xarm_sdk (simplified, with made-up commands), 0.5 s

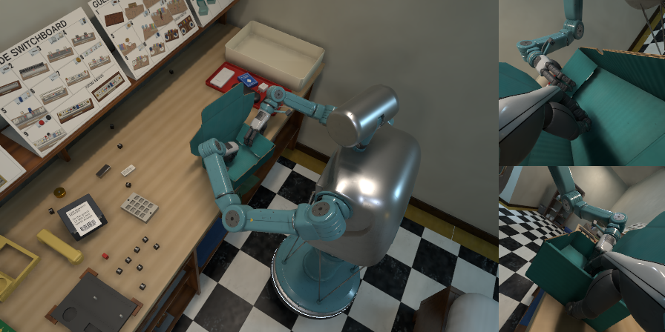R 508 -115 836, -3 27 -96, 19 95 26, 55, tips 15 16 125, 21 83 125, 4 88 125. L 554 21 817, 10 -10 -99, 19 98 -8, 0, tips 15 -43 123, 21 -49 125, 7 -47 124. Base. Camera 121 792 2017, 23 -53 -81, -86 -50 8
right.set_servo_cartesian([508.5, -115.4, 836.2, 164.8, -4.7, 170.0])
right.set_gripper_position(483)
right.move_thumb(15.2, 15.7, 124.8)
right.move_index(21.4, 82.9, 125.3)
right.move_middle(4.1, 87.6, 125.4)
left.set_servo_cartesian([554.5, 21.3, 817.4, -175.5, 6.7, 169.4])
left.set_gripper_position(0)
left.move_thumb(15.3, -43.0, 123.3)
left.move_index(21.1, -49.1, 124.6)
left.move_middle(7.4, -47.2, 123.8)
base.move(0.0, 0.0, 0.0)

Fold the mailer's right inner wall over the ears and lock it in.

right.set_servo_cartesian([509.4, -121.0, 825.5, 176.2, -2.6, 169.1])
right.set_gripper_position(354)
right.move_thumb(15.3, 23.4, 124.0)
right.move_index(20.5, 73.6, 125.4)
right.move_middle(4.2, 80.8, 125.4)
left.set_servo_cartesian([553.5, 20.5, 805.5, -175.6, 6.2, 169.3])
left.move_thumb(20.0, -74.8, 105.8)
left.move_index(18.8, -27.8, 113.0)
left.move_middle(5.2, -39.7, 119.1)
